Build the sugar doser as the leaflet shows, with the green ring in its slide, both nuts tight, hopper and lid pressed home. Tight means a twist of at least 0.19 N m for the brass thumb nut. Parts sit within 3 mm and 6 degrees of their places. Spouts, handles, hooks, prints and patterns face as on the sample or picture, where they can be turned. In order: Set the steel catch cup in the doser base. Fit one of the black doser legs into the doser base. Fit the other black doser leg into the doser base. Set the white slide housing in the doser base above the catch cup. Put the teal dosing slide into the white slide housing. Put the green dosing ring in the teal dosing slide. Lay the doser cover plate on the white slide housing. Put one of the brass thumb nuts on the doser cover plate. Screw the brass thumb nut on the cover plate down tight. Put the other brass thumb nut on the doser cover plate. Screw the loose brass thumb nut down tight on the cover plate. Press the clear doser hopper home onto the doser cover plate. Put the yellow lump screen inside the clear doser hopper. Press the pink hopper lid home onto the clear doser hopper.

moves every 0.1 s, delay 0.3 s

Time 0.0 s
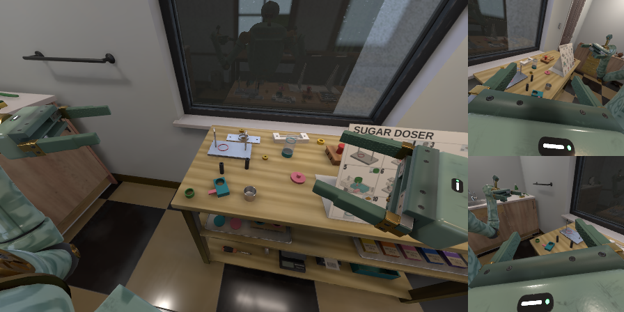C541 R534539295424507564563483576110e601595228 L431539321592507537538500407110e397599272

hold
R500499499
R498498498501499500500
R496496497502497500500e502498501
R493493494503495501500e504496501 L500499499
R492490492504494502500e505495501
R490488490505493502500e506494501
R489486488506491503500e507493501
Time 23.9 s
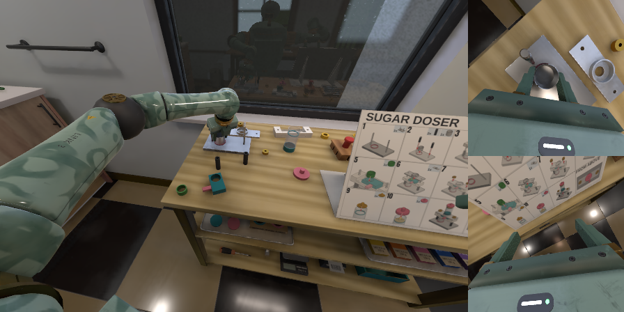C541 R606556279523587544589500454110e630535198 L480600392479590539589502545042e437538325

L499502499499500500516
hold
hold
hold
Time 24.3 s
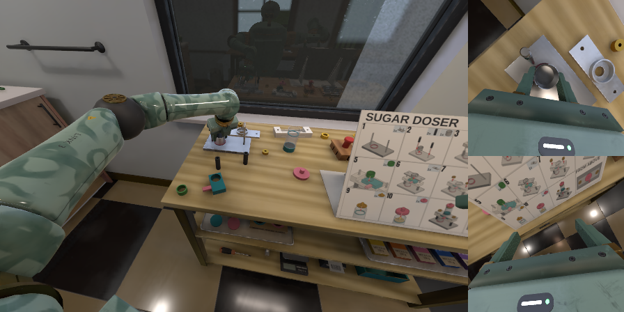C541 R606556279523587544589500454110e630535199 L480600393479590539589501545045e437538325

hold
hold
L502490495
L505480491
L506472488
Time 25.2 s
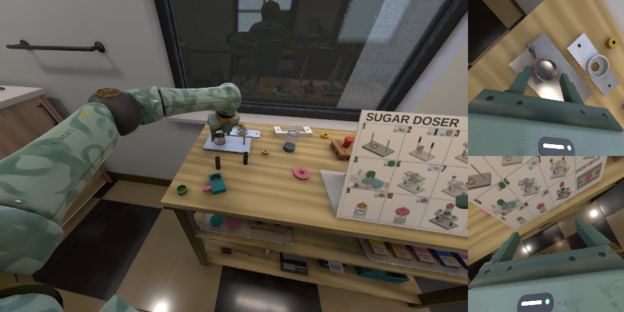C541 R606556279523587544589500454110e630535198 L481593389479590539590502545058e435534325

L522492465502524500500
L525497462502528500500
L526498461502530500500
L525498462503529500500
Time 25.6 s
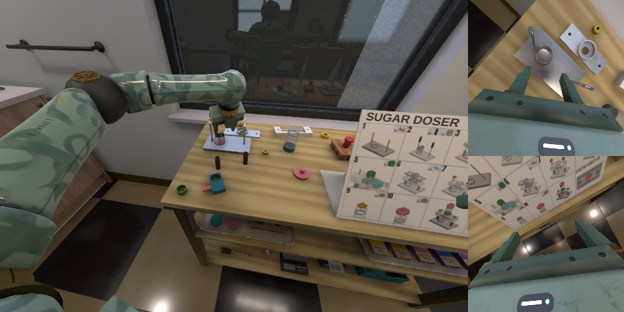C541 R606556279523587544589500454110e630534198 L487583380485589543595501531058e430527324

L524497463502527499500
L519498470501522499500
L515499477501517500500
L508500487501509500500
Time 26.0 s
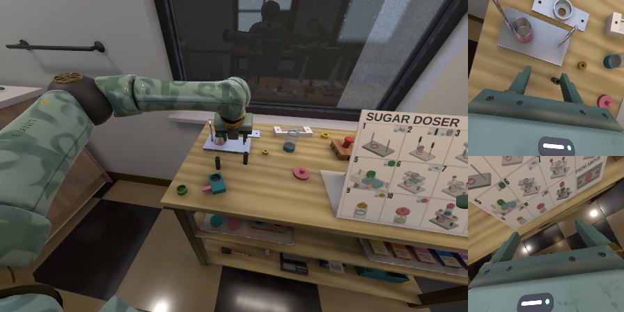C541 R606556279523587544589500454110e630535198 L498582363505587548599501488058e424528323

hold
hold
hold
hold
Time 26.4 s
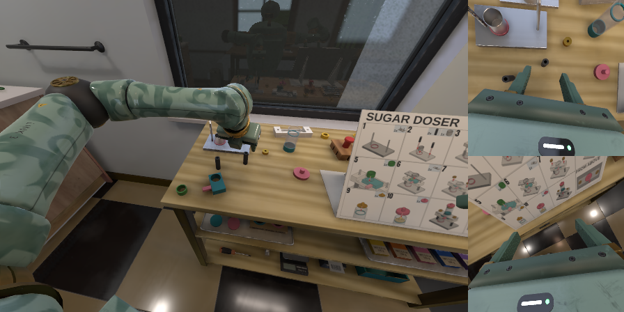C541 R606556279523587544589500454110e630535198 L505582353517587547593501464058e423529323

L501506504499500500485
L502514508
L502520511
L503522512500500499500
L503521511
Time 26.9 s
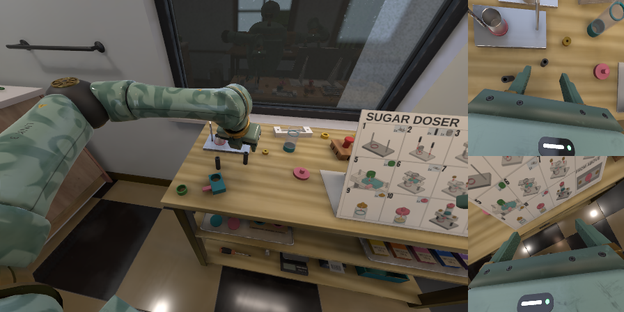C541 R606556279523587544589500454110e630535198 L505583354518587546593500464058e423530323

L503518510
L503515508
L503512506
L501506503
